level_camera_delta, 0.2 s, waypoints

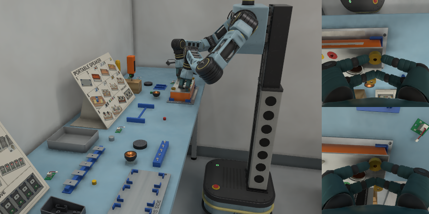R 134 532 1727, 13 99 -3, 16 1 99, 18, tips 19 -17 108, 19 17 108, -19 5 107, -19 -6 107. L 126 532 1502, -14 99 3, -25 0 -97, 18, tips 19 17 108, 19 -18 108, -19 -5 107, -19 5 107. Base. Camera 597, 0 39 92, 100 1 0

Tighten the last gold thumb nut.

R500500496500521500486t500506496i500491494m500493494r500507494 L500499500500500500485t500494496i500510494m500507494r500492494 B500500500
